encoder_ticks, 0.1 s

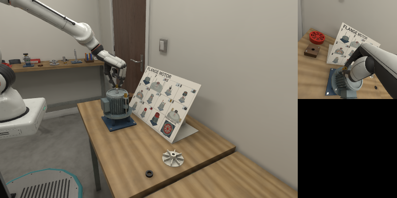R joints 0 -5 125 -20 26 13, 584 4 197, 2 0 -100, 99 -14 2, 1, tips 21 50 176, 23 82 178, 10 63 89, -14 60 80, -31 59 73. Torso joints 504. Base. Camera 459 -889 512, 30 86 -41, 95 -32 3
2045,1995,3470,1820,2345,2193,1,21,50,176,23,82,178,10,63,89,-14,60,80,-31,59,73,504,0,0,2048

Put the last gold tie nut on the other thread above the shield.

2044,1997,3469,1818,2344,2196,0,22,61,173,24,72,175,10,64,90,-14,60,81,-30,59,73,504,0,0,2048
